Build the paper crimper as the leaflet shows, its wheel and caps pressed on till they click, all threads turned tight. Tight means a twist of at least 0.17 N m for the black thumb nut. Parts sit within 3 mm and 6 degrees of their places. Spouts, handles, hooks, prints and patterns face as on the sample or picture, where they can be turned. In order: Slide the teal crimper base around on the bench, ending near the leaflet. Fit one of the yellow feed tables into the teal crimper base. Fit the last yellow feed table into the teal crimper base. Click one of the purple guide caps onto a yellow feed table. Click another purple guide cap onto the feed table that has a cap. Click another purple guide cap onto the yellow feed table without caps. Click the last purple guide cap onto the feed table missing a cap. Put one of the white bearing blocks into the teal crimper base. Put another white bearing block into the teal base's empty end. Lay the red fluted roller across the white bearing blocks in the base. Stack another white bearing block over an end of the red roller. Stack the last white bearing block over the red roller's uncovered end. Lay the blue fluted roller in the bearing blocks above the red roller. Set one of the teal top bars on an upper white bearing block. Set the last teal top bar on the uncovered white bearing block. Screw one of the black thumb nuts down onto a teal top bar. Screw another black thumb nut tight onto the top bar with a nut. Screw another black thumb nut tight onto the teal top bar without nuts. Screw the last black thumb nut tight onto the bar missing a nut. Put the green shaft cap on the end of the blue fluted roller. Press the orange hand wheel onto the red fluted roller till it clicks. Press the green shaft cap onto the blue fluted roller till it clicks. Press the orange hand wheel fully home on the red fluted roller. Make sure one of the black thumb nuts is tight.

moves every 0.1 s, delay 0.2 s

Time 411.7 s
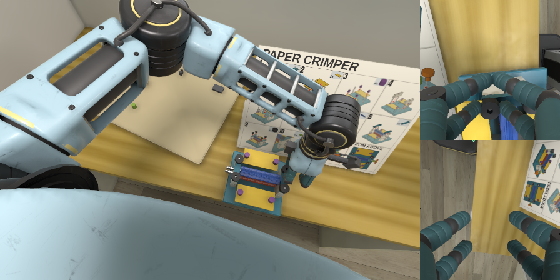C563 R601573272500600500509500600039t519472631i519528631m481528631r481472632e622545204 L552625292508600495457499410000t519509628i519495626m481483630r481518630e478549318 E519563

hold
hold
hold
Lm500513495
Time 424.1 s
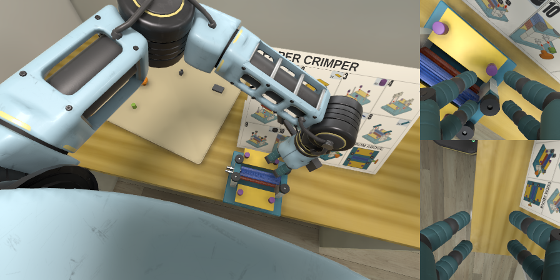C563 R601573272500600500509500600039t519472631i519528631m481528631r481472632e622545204 L545625298496600507585500552024t519520631i519480631m481479631r481521631e479544317 E519563

L496501496500467501500t500497499i500504499r500496499
L499500500500506500500t500494498i500509497m500508498r500491497
L502500504500540500500t499500500i500501500m500503500r500497500
L505500506500564500500r500497500
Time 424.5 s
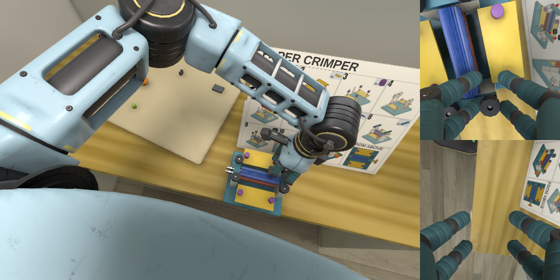C563 R601574272500600500509500600039t519472631i519528631m481528631r481472632e622545203 L543625296492600504542500591014t519515631i519485631m481482631r481518631e479544317 E519563

L507500507500575500500t500503501i500496501m500503500
L509500505500580500500r500496500
L510500503500581500500r500495499
L511500500500582500500m500504499
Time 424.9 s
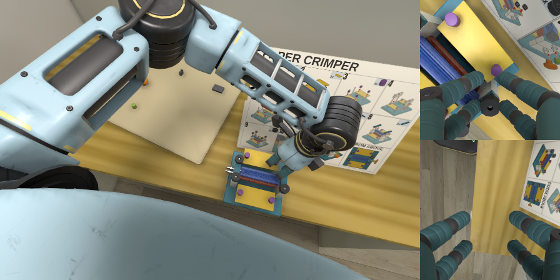C563 R601573272500600500509500600039t519472631i519528631m481528631r481472632e622545203 L545625298496600507587500549014t518515631i519485631m481483631r481518632e479544317 E519563

L511500497500582499500r500495499
L510500495500582499500m500505499r500495499
L509499493500582499500r500494498
L507499491500582499500m500506499
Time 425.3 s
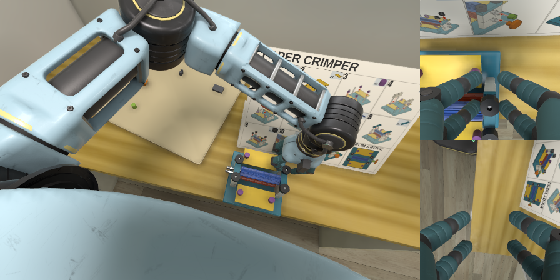C563 R601573272500600500509500600039t519472631i519528631m481528631r481472632e622545203 L549625298502600507594500465015t519516631i519484631m481482632r481517632e479545317 E519563

L505500489500582499500
L502500488500582499500m500507498r500494498
L500500488500581499500
L497500488500581500500m500508498r500494498
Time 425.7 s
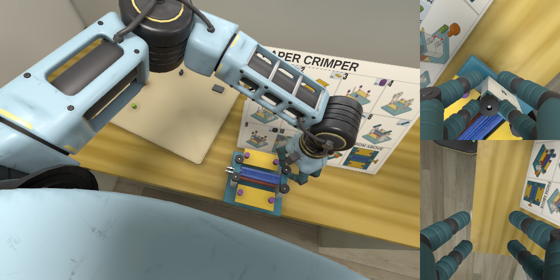C563 R601573272500600500509500600039t519472631i519528631m481528631r481472632e622545203 L552625295508600502533500406015t519516631i519484631m481482632r481517632e479546318 E519563

L495500488500578500500r500493498
L495500491500558500500m500508497
Lm500509497
hold
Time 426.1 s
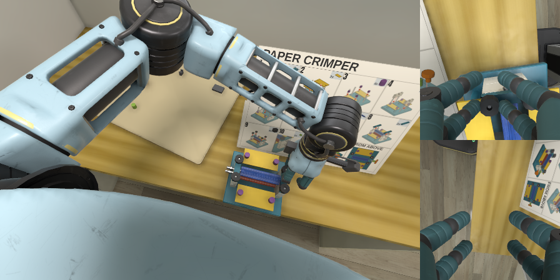C563 R601573272500600500509500600039t519472631i519528631m481528631r481472632e622545203 L551625292507600496451500413015t519516631i519484631m481482632r481517632e478548318 E519563

Lm500509497r500492497
hold
Lm500510496
Lt500506500i500494500m500504497r500498498
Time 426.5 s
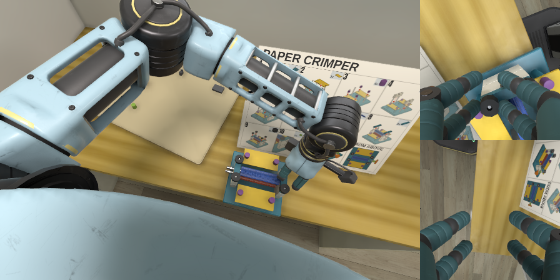C563 R601573272500600500509500600039t519472631i519528631m481528631r481472632e622545203 L551625291506600495435500424015t519516631i519484631m481483632r481517632e478549318 E519563

L499499499500499500500t500507500i500493500m500502497r500500498
L500499500500493500500m500501497r500501498
L501498502500475500500m500501498r500502498
L502498505500454500500m500500499r500502499
L502498508500438500500r500503500e501493499
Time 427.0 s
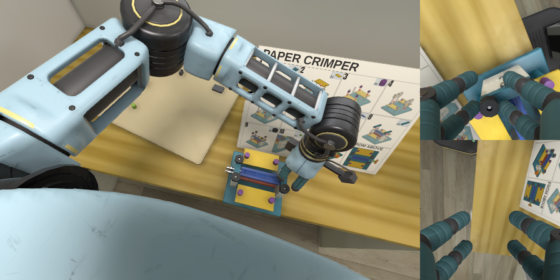C563 R601573272500600500509500600039t519472631i519528631m481528631r481472632e622545203 L551625291506600495436500423027t519522631i519479631m481482630r481518630e478549318 E519563

L501498510500430499500m500499500r500503502e501490499
L499499511501427499500m500499500r500503502e501492499
L497499510501426500500e503494498
L495499510501426500500m500498501e503495498
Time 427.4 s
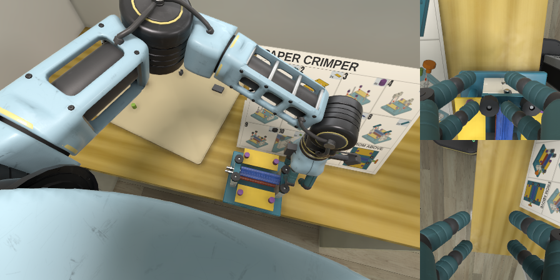C563 R601573272500600500509500600039t519472631i519528631m481528631r481472632e621545204 L552625293508600498486500401029t519523631i519478631m481480630r481521630e478547318 E519563

L493499509500425500500e503495498
L491500508500425500500m500498501
L490500506500425500500
L489499504501426500500
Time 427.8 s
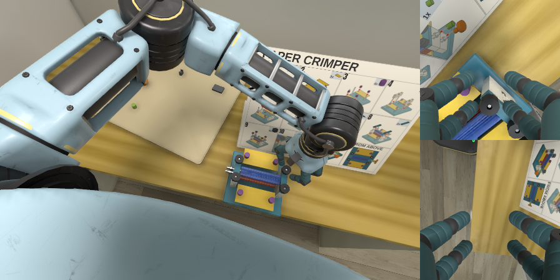C563 R601573272500600500509500600039t519472631i519528631m481528631r481472632e622545203 L551625297506600505560500420029t519523631i519477631m481479630r481523631e479545318 E519563

L488499501501426500500t500495500i500505500m500504501r500495500
L488500499501426500500
L488501497500429500500t500495500m500504500r500495500
L491501497500445500500t500499500i500501500r500498500
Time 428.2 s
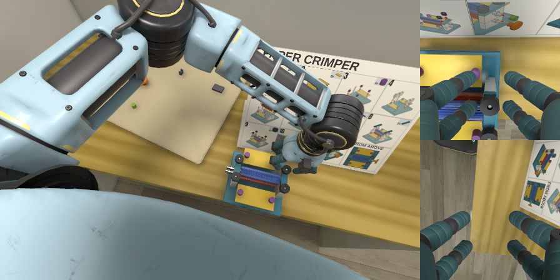C563 R601573272500600500509500600039t519472631i519528631m481528631r481472632e622545204 L548624298501600508599500487027t519522631i519478631m481478631r481522631e479544317 E519563

L494500498500469500500t500496499i500506498m500507498r500493498
L499500500500505500500t500493497i500511496m500513495r500487495
L504500502500538500500t500490496i500515494m500517493r500483493
L507500502500560500500m500516494
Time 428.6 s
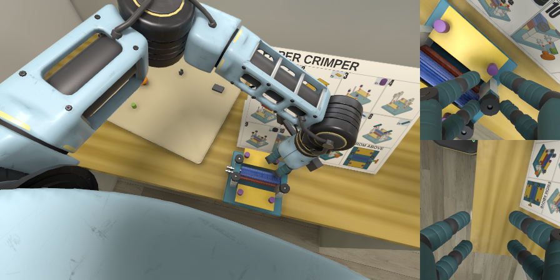C563 R601573272500600500509500600039t519472631i519528631m481528631r481472632e622545204 L545625298496600507588500548018t519517631i519483631m481482631r481518631e479543317 E519563

L509499500500571500500
L510499498500575500500i500503499
L510499496500577499500t500505502i500494503m500506498r500493498
L509499494500577499500t500506503i500491504m500503499r500496499
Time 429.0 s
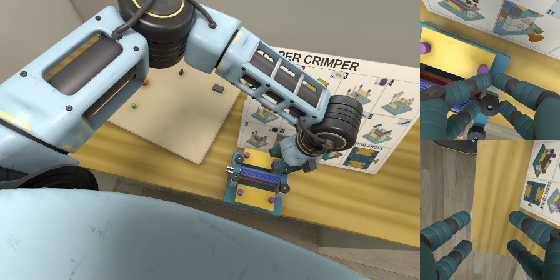C563 R601573272500600500509500600039t519472631i519528631m481528631r481472632e622545204 L547625298500600508600500502000t519508628i519495626m481483630r481517631e479544317 E519563

L508499492500577499500t500504501i500494502m500506498r500494498
L506499491500577499500t500497499i500503499m500513496r500487496
L504499489500577499500t500494497i500509496m500517494r500484494
L502499488500577499500
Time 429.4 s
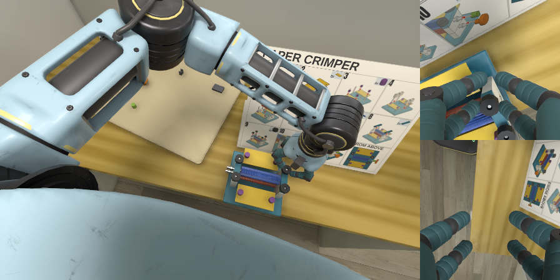C563 R601573272500600500509500600039t519472631i519528631m481528631r481472632e622545204 L550625297505600506577500436007t519513630i519490629m481482631r481517631e479545318 E519563

L499500488500577500500i500505498m500516494
L497499488500577500500t500507504i500490505m500502501r500499501
L495499489500573500500
L496500492500554500500t500506503m500503500
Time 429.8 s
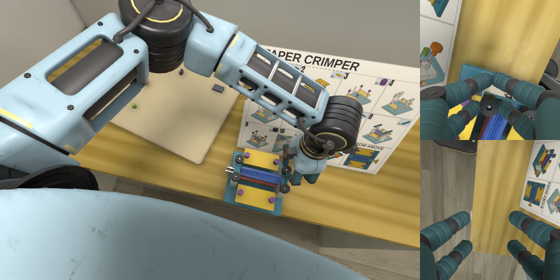C563 R601573272500600500509500600039t519472631i519528631m481528631r481472632e622545203 L552625294508600500495500400000t519509627i519495626m481483631r481516631e478547318 E519563

L496500495500532500500m500505499
Lr500497499
L498500499m500505499
Lm500506499
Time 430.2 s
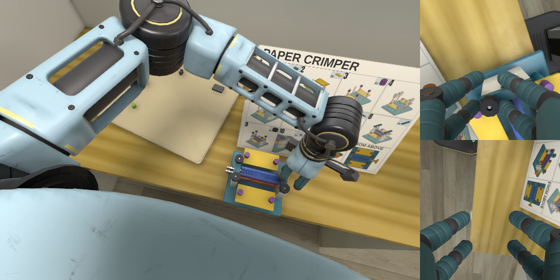C563 R601573272500600500509500600039t519472631i519528631m481528631r481472632e622545204 L551625291506600495437500423013t519515631i519486631m481482632r481517632e478548318 E519563

Lm500506498r500496499
Lt500505500i500494500m500501498r500502499
L499500499500498500500t500507500i500492500m500498498r500504499
L499500500500493500500m500497499r500505499
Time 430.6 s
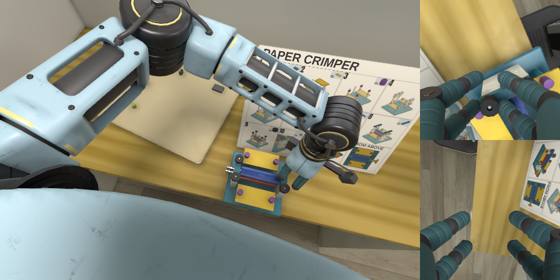C563 R601573272500600500509500600039t519472631i519528631m481528631r481472632e622545204 L551625291506600495433500425014t519516631i519485631m481482632r481517632e478548318 E519563

L501499503500473500500m500497499e501495499
L502498506500452500500m500497500
L503497509500434499500
L501498510500426499500
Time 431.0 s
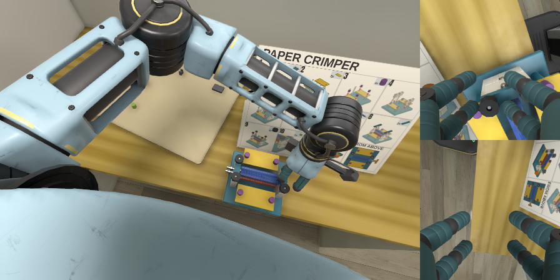C563 R601573272500600500509500600039t519472631i519528631m481528631r481472632e622545204 L551625291506600496444500417028t519522631i519478631m481479630r481522631e478548318 E519563

L499499511500423499500
L497499511500422500500
L494499510500421500500
L492499509501421500500
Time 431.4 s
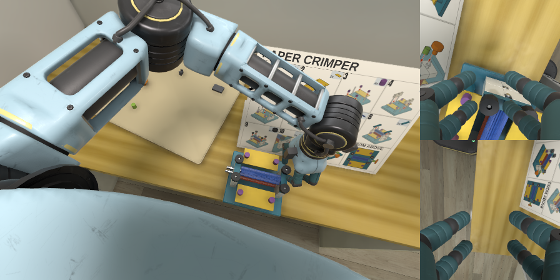C563 R601573272500600500509500600039t519472631i519528631m481528631r481472632e622545204 L552625295508600501518500402029t519523631i519477631m481478631r481523631e478546318 E519563

L490500507501421500500
L489500505501421500500
L488499503501421500500e502494498
L487499501500421500500t500495500i500506500m500504501r500496501e503495498
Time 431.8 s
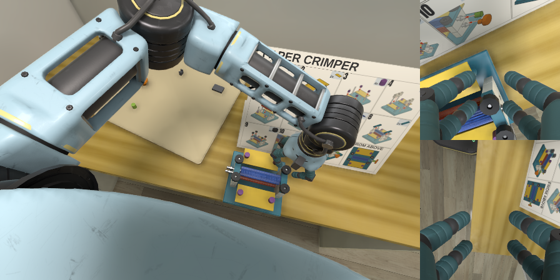C563 R601573272500600500509500600039t519472631i519528631m481528631r481472632e622545204 L550625298504600507585500448029t519523631i519477631m481478631r481523631e479545318 E519563

L487500498500421500500
L488501496500424500500t500495500m500504500r500495500
L491501496500442500500t500498499i500502499r500498499
L494500497500467500500t500495499i500507498m500507498r500493498
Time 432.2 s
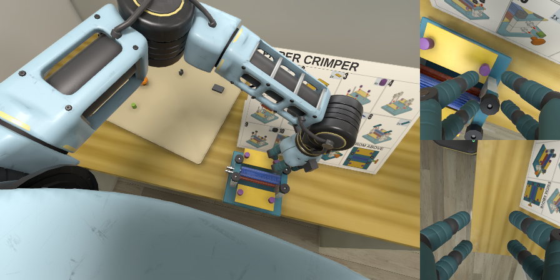C563 R601573272500600500509500600039t519472631i519528631m481528631r481472632e622545204 L546625298498600508596500529020t519518631i519482631m481481631r481520632e479543317 E519563

L499500500500505500500t500492497i500512495m500513495r500487495
L504500502500538500500t500490497i500515494m500517494r500483494
L507500503500561500500t500493497m500516494
L509499502500572500500r500484494
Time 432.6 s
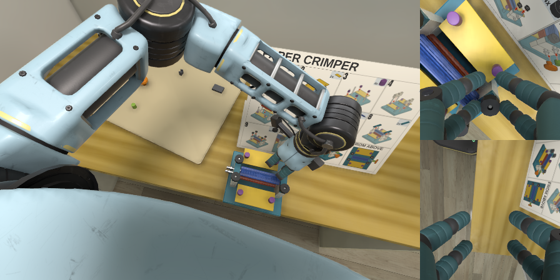C563 R601573272500600500509500600039t519472631i519528631m481528631r481472632e622545204 L545625298496600507583500556005t519512629i519490629m481483631r481518631e479543317 E519563

L510499500500576500500t500507503i500489505m500501501r500498501
L510499497500577500500i500489505m500502501
L510499495500577499500r500497500
L508500493500577499500
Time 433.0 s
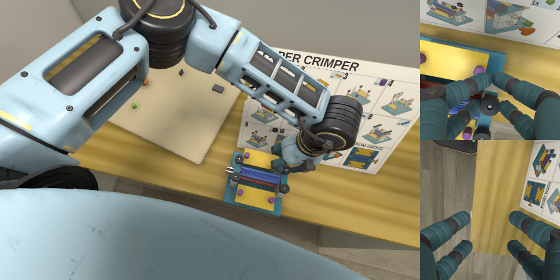C563 R601573272500600500509500600039t519472631i519528631m481528631r481472632e622545203 L548625298501600508599500486003t519511629i519492628m481482631r481518632e479544317 E519563

L507500492500577499500m500505499r500495499
L505500490500578499500
L503500489500578499500m500506498r500495499
L501500488500578499500r500494498
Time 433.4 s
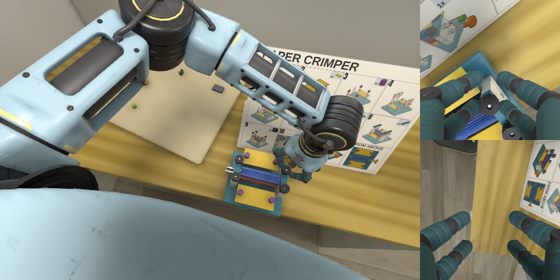C563 R601573272500600500509500600039t519472631i519528631m481528631r481472632e622545204 L551625296506600504557500418014t519515631i519485631m481482632r481518632e479545318 E519563

L499500488500577499500m500507498
L497500489500573500500m500507497r500494498
L496500492500554500500m500508497r500494498
L497500495500533500500r500493498
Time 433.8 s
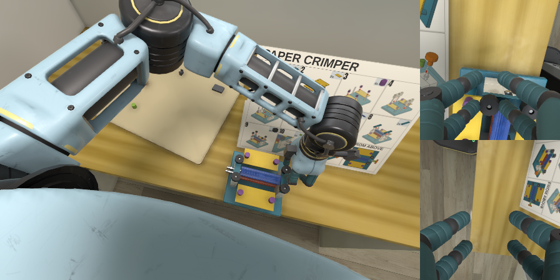C563 R601573272500600500509500600039t519472631i519528631m481528631r481472632e622545203 L552625293508600498478500402014t519515631i519485631m481482632r481517632e478547318 E519563

Lm500509497
Lr500493497
Lm500509497r500492497
Lm500510497
